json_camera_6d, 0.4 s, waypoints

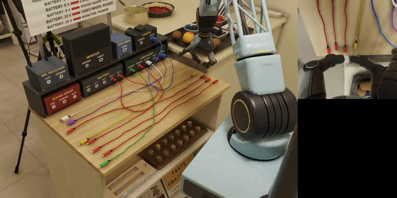R 271 -181 1509, 5 69 72, -70 -49 52, 14, tips 0 -20 158, 30 124 157, 0 18 160, -30 124 157. Camera 832, 0 -81 -59
{"arm": {"position": [0.271, -0.181, 1.509], "rotation": [-0.715, 0.532, -0.454, -0.698, -0.492, 0.521], "gripper": 0.014, "thumb": [0.000, -0.020, 0.158], "index": [0.030, 0.124, 0.157], "middle": [0.000, 0.018, 0.160], "ring": [-0.030, 0.124, 0.157]}}

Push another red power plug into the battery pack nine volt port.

{"arm": {"position": [0.259, -0.103, 1.548], "rotation": [-0.678, 0.553, -0.485, -0.734, -0.468, 0.492], "gripper": 0.014, "thumb": [0.000, -0.020, 0.158], "index": [0.030, 0.124, 0.157], "middle": [0.000, 0.018, 0.160], "ring": [-0.030, 0.124, 0.156]}}
